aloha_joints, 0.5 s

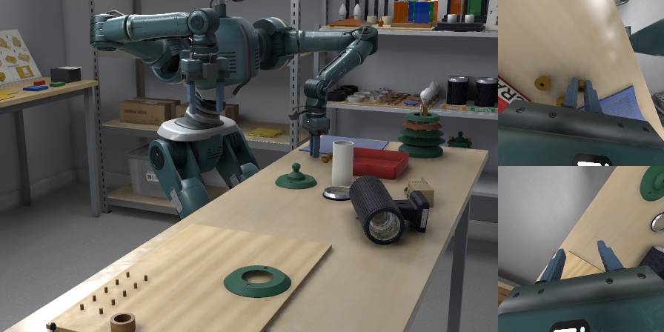R joints 133 67 -125 92 -74 95 -140, 442 -418 1005, 0 0 -100, 32 95 0, 60. L joints 96 39 -122 128 75 -65 154, 317 142 766, 0 0 -100, -89 45 0, 13. Torso joints 317. Base. Camera 1707 -1483 1311, -70 67 -27, 69 72 -1
[1.670, 0.684, -2.136, 2.229, 1.311, -1.126, 2.685, 0.12, 2.330, 1.168, -2.176, 1.613, -1.294, 1.664, -2.449, 0.55, 0.317, 0.000, 0.000, 0.000]

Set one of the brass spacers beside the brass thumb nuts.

[1.670, 0.685, -2.135, 2.231, 1.311, -1.128, 2.686, 0.25, 2.330, 1.168, -2.176, 1.613, -1.294, 1.664, -2.449, 0.55, 0.317, 0.000, 0.000, 0.000]
